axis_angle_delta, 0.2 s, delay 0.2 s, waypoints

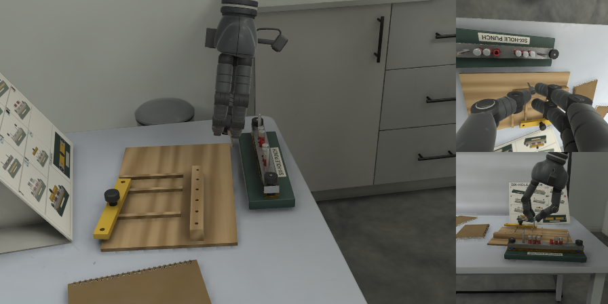R 754 52 120, 5 34 -94, -31 90 31, 2, tips 0 -12 176, 15 14 178, -15 10 177. Camera 504 907 553, 25 -84 -48, -96 -26 -3

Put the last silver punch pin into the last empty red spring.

position: -0.9 -1.5 0.4; rotation: 0.01 0.03 1.00 17.9; gripper: 0.0; thumb: 0.0 0.2 -0.1; index: 0.0 -0.3 -0.1; middle: 0.0 -0.1 0.0
